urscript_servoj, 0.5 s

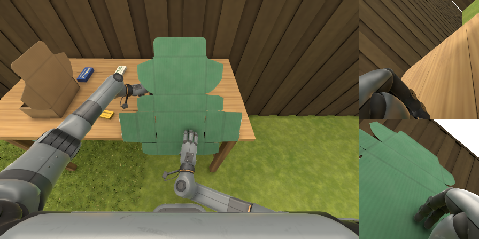R joints 3 22 -67 80 -89 -75 130, 453 -30 11, 83 -2 -55, 54 -21 82, 64, tips 16 7 124, 27 87 125, 6 88 124, -16 88 121. L joints 41 33 -29 57 100 -48 -74, 709 164 46, 28 -30 -91, -41 82 -40, 0, tips 16 -41 123, 24 -51 125, 6 -50 124, -13 -52 121. Torso joints 679. Base. Head 0 54. Camera 122 0 644, 58 0 -81, 0 -100 0
servoj([0.0484, 0.3821, -1.1669, 1.4035, -1.5612, -1.3070, 2.2697]) # right
rq_move(85) # right
set_thumb([0.016, 0.007, 0.124]) # right
set_index([0.027, 0.087, 0.125]) # right
set_middle([0.006, 0.088, 0.124]) # right
set_ring([-0.016, 0.088, 0.121]) # right
servoj([0.7114, 0.5702, -0.5073, 1.0001, 1.7413, -0.8412, -1.2860]) # left
rq_move(255) # left
set_thumb([0.016, -0.041, 0.123]) # left
set_index([0.024, -0.051, 0.125]) # left
set_middle([0.006, -0.050, 0.124]) # left
set_ring([-0.013, -0.052, 0.121]) # left
set_torso([0.679])
set_base([0.000, 0.000, 0.0000])
set_head([0.0017, 0.9468])

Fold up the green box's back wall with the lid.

servoj([0.0535, 0.3782, -1.1641, 1.3935, -1.5601, -1.3062, 2.2726]) # right
set_thumb([0.017, 0.007, 0.124]) # right
set_middle([0.006, 0.087, 0.125]) # right
servoj([0.8005, 0.4397, -0.4076, 0.8096, 1.8629, -1.0939, -1.7368]) # left
set_thumb([0.017, -0.043, 0.123]) # left
set_index([0.024, -0.049, 0.124]) # left
set_head([-0.0007, 0.9456])
